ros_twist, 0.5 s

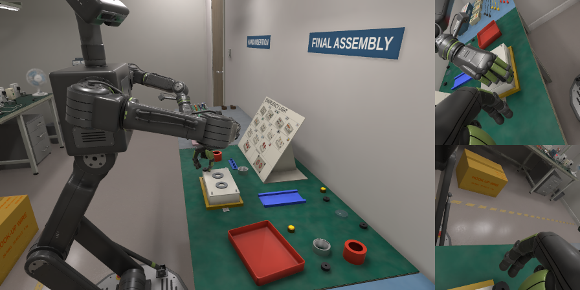R 357 94 68, -5 4 -100, -76 65 7, 35, tips 15 21 124, 23 72 125, 6 71 126, -10 40 66, -22 39 59. L 307 297 151, 0 -1 -100, -24 97 0, 61, tips 15 -9 125, 23 -85 126, 6 -84 125, -10 -40 66, -22 -39 60. Base. Camera 234 -902 564, 17 91 -37, 98 -19 -1

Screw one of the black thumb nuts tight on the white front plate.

right_twist: {linear: {x: 0.013, y: -0.006, z: -0.008}, angular: {x: -0.08, y: -0.08, z: 0.00}}
right_gripper: {position: 0.018}
right_thumb: {thumb_x: 0.000, thumb_y: 0.008, thumb_z: 0.000}
right_index: {index_x: 0.000, index_y: -0.010, index_z: 0.000}
right_middle: {middle_x: 0.000, middle_y: -0.015, middle_z: 0.000}
right_ring: {ring_x: 0.000, ring_y: 0.000, ring_z: 0.000}
right_little: {little_x: 0.000, little_y: 0.000, little_z: 0.000}
left_twist: {linear: {x: 0.000, y: 0.000, z: 0.000}, angular: {x: 0.00, y: 0.00, z: 0.00}}
left_gripper: {position: 0.061}
left_thumb: {thumb_x: 0.000, thumb_y: 0.000, thumb_z: 0.000}
left_index: {index_x: 0.000, index_y: 0.000, index_z: 0.000}
left_middle: {middle_x: 0.000, middle_y: 0.000, middle_z: 0.000}
left_ring: {ring_x: 0.000, ring_y: 0.000, ring_z: 0.000}
left_little: {little_x: 0.000, little_y: 0.000, little_z: 0.000}
cmd_vel: {linear: {x: 0.000, y: 0.000}, angular: {z: 0.000}}
